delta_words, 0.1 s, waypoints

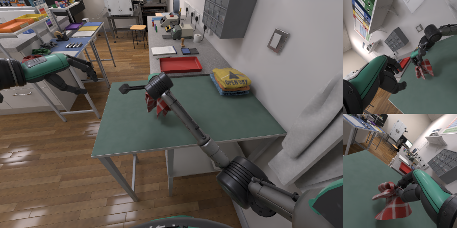R -70 373 481, -4 94 33, -13 -34 93, 0, tips 17 45 122, 21 59 126, 3 58 125, -13 52 122, -28 54 109. L -253 242 354, 35 85 39, -58 53 -62, 33, tips 14 -23 124, 21 -71 125, 4 -71 125, -13 -72 122, -27 -74 109. Base. Head -8 45. Camera 1423, 0 72 69, 100 0 0

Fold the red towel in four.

R right 8 down 22 near 35 tipaway 3 ccw 4 tipleft 1t502520491i499484494m501491496r500500500l500500500 L up 25 open 1t500500500i500500500m500500500r500500500l500500500 B500500500 E497500
